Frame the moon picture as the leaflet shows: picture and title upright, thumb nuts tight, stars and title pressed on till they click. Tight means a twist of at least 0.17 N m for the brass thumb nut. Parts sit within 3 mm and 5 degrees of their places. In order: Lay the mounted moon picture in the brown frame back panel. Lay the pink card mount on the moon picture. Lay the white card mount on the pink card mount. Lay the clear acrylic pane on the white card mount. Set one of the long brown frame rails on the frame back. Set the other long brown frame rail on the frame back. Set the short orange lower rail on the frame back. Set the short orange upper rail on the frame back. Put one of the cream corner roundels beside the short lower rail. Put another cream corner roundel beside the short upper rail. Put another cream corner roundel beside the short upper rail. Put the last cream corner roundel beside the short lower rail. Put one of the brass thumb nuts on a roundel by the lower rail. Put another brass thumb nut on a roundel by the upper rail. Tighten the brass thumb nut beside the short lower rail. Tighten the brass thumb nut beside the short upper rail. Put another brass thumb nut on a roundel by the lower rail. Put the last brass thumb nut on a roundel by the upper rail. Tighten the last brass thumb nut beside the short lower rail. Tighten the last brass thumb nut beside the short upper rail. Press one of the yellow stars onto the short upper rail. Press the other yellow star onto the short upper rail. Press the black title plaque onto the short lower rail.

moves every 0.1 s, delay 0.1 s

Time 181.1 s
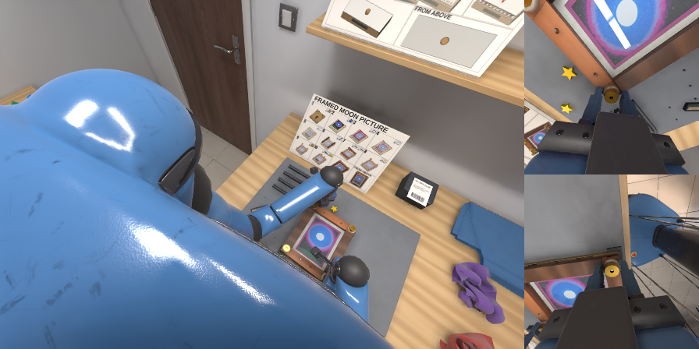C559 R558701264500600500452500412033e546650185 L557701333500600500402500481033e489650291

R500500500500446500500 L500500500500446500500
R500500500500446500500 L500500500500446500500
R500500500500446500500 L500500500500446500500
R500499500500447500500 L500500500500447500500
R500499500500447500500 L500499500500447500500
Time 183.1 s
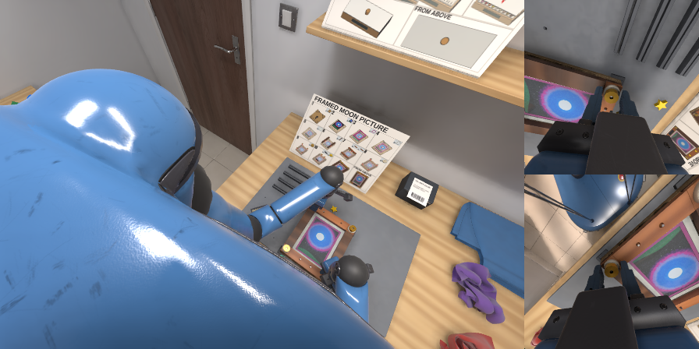C559 R558701264500600500456500590033e546650186 L557701333500600500541500591033e489650291

R500500500500452500500 L500499500500452500500
R500500500500460500500 L500499500500460500500
R500500500500473500500 L500500500500473499500
R500500500500488500500 L500500500500488500500
L500500500500497500500
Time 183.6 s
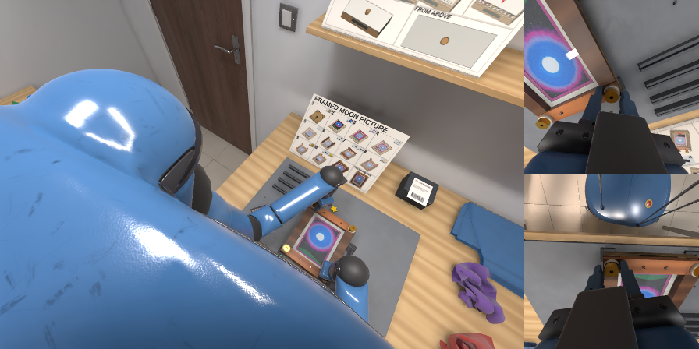C559 R558701264500600500408500539033e546650186 L557701333500600500471500596033e489650291

hold
hold
R500499500500500500485 L499499500500500500484
hold
L500500500
hold
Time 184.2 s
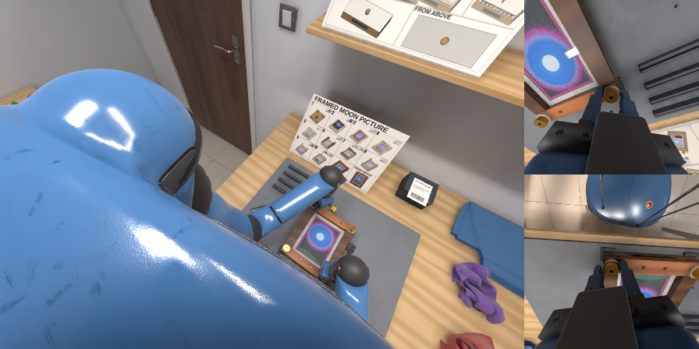C559 R558701264500600500407500538033e546650186 L557701333500600500469500595033e489650291

hold
R499500500
hold
hold
R499500500500507500500 L500500500500507500500
R499500500500519500500 L500500500500519500500
